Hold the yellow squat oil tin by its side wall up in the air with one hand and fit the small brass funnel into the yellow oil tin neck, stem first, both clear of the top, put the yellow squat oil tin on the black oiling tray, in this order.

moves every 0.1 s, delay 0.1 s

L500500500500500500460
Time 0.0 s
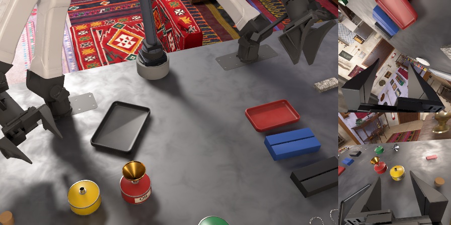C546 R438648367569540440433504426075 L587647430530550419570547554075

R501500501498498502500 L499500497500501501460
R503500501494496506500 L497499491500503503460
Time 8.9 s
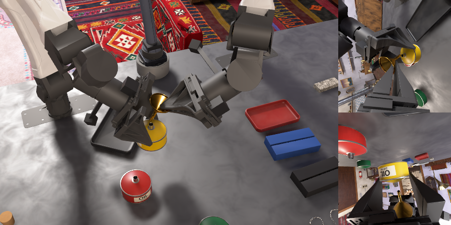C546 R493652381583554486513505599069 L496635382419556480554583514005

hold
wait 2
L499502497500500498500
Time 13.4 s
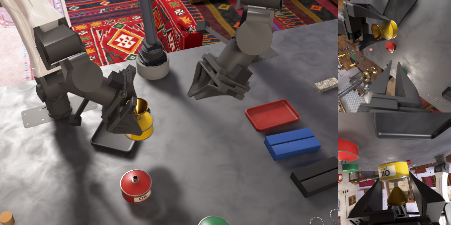C546 R483654394582556513481505598069 L514632388450582472579557522016

R473514536500476500500 L503499501
R479521530501483499500 L501499501
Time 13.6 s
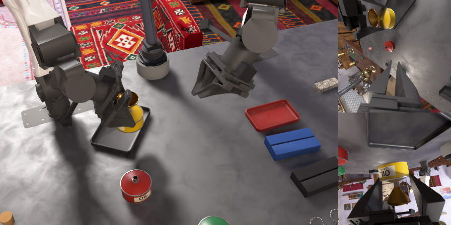C546 R477657402578557527464504593069 L515632388450582471579557523016

R486523521500491498500
R492519512500496498500 L500499501500500501500
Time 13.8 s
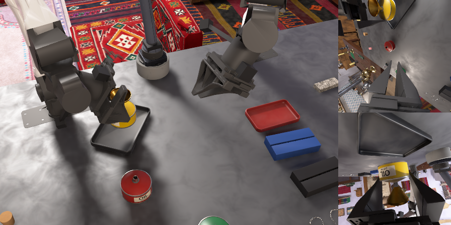C546 R473661407575557534456504590069 L515632388450582471579557523016

R496512505499498498500
R500506502
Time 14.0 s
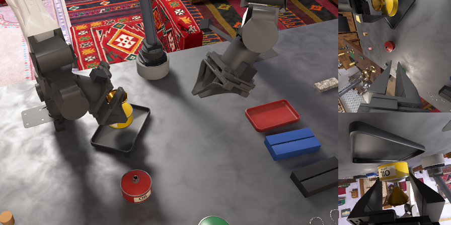C546 R471664409575556536454505589069 L516632388450582471579557523016

hold
R501500500
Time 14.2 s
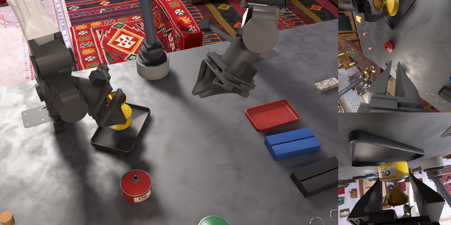C546 R471666409574557536454505588069 L516632388450582471579557523016

hold
hold
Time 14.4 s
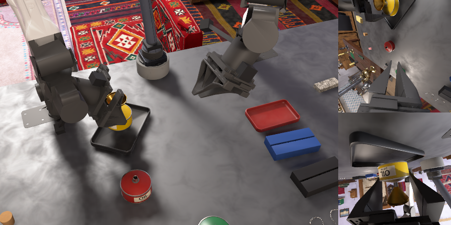C546 R471666409575557535454506588069 L516632388450582471579557523016

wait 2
R502505501
R502510501501500498500
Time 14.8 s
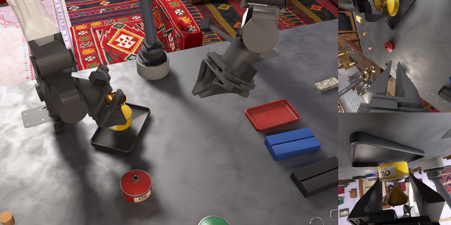C546 R471666409574557535454506588069 L516632388450582471579557523016

R502512500
R502510501
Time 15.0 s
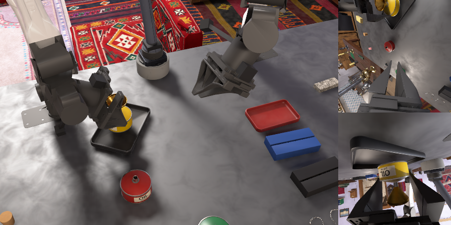C546 R471668409575556536454506589069 L516632388450582471579557523016

R502508501
R502506501
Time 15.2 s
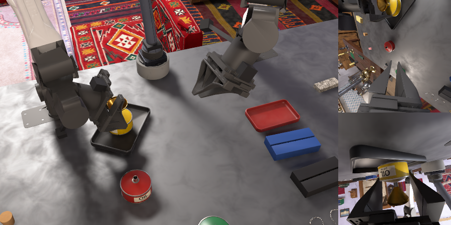C546 R471670409575556536454506588069 L516632388450582471579557523016

hold
R500502500
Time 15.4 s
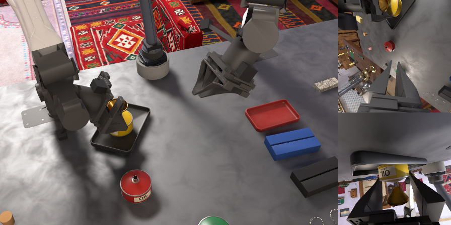C546 R472671409575555536454506588069 L516632388450582471579557523016

hold
hold
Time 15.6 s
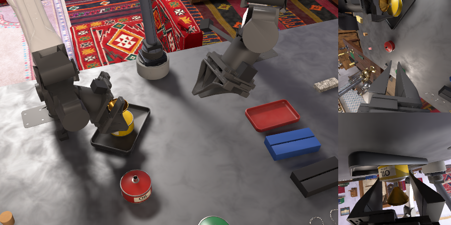C546 R472671409576554536454506589069 L516632388450582471579557523016

R500501500500500500510
hold
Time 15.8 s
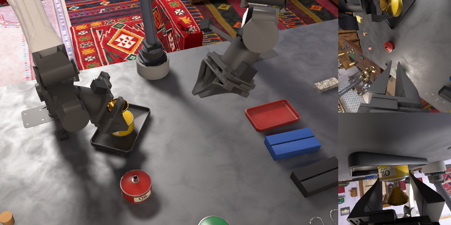C546 R472671409576554536454506589070 L516632388450582471579557523016

hold
hold
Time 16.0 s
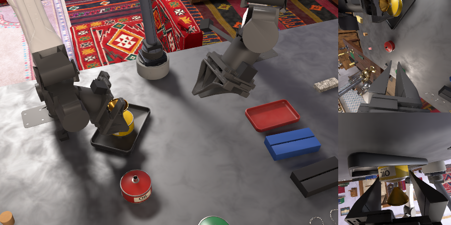C546 R472671409576554536454506589075 L516632388450582471579557523016

R499500499
R496495498
R492488496
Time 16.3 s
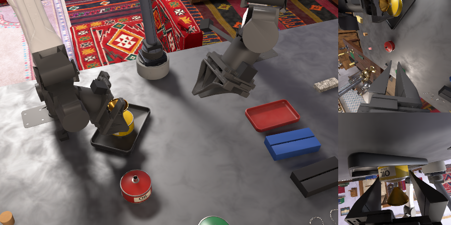C546 R472671409576554536454506589075 L516632388450582471579557523016

R488480493499499502500
R485473492497499505500
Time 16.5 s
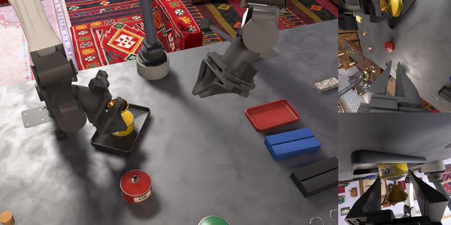C546 R470669408576555536454506589075 L516632388450582471579557523016

R483466493495500509500
R484461494494500512500
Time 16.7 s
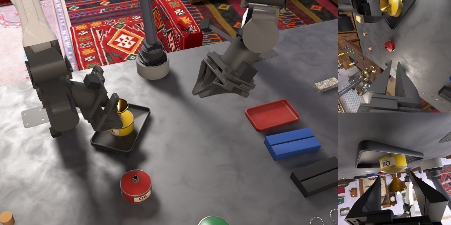C546 R467663406573558535453506588075 L516632388450582471579557523016

R486463495494500513500
R487468496495500512500
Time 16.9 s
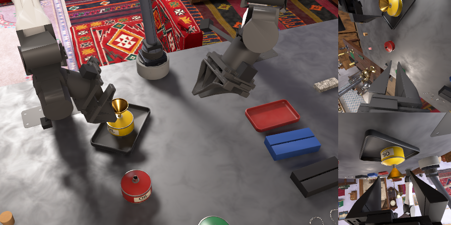C546 R464656405569565533453506588075 L516632388450582471579557523016

R490476497496501509500
R493483498497501506500
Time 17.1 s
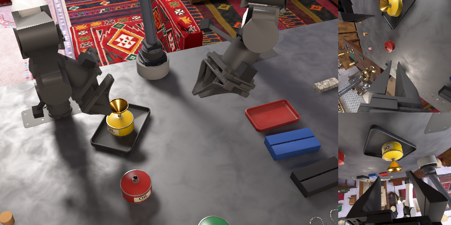C546 R462650404564571531452505588075 L516632388450582471579557523016

R496490499499500504500
hold
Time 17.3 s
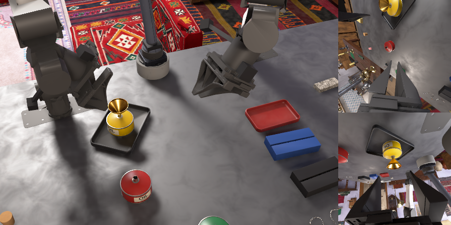C546 R461647404562573529453505588075 L516632388450582471579557523016

hold
hold
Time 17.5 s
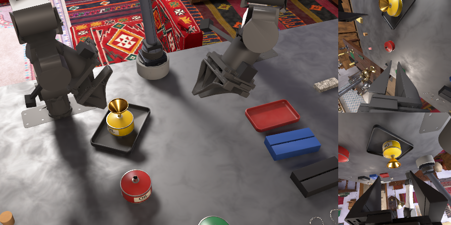C546 R461647404561574529452504588075 L516632388450582471579557523016

hold
hold
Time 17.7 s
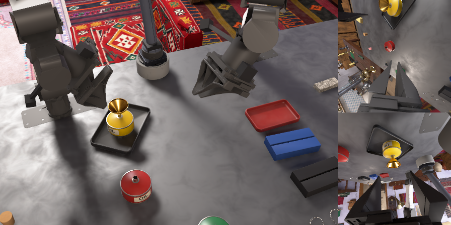C546 R461647404561574529452504588075 L516632388450582471579557523016

hold
hold
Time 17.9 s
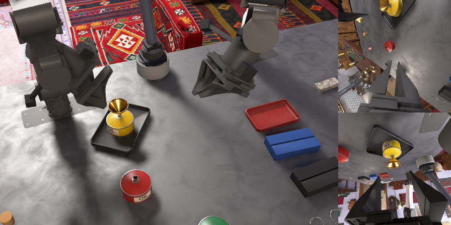C546 R461647404561574529452504588075 L516632388450582471579557523016

hold
hold
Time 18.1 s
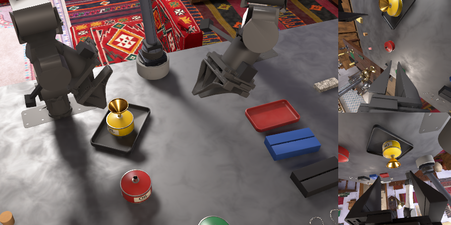C546 R461647404561574529452504588075 L516632388450582471579557523016

hold
hold
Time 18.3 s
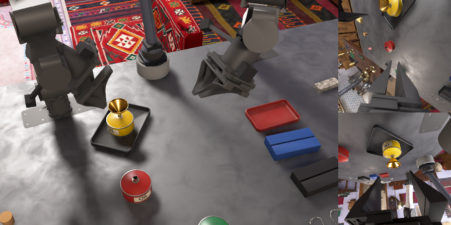C546 R461647404561574529452504588075 L516632388450582471579557523016

done
